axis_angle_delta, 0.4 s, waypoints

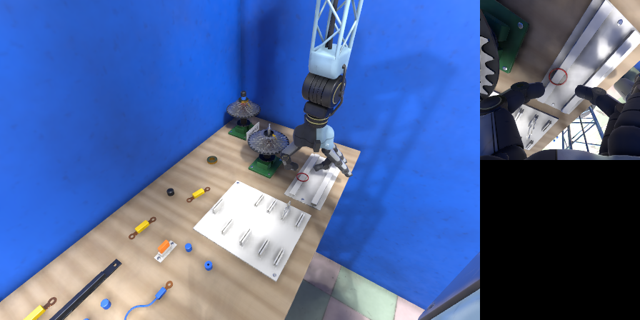R 566 -198 50, -1 0 -100, -58 -82 0, 50, tips 0 -37 159, 30 125 157, 0 36 161, -30 125 157. Camera 184 282 597, 64 -39 -66, -53 -85 -1

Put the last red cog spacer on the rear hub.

position: 0.2 0.1 -4.2; rotation: -0.76 -0.51 0.41 0.3; gripper: 5.0; thumb: 0.0 0.1 0.0; index: 0.0 -0.1 0.1; middle: 0.0 -0.1 0.0; ring: 0.0 0.0 0.0
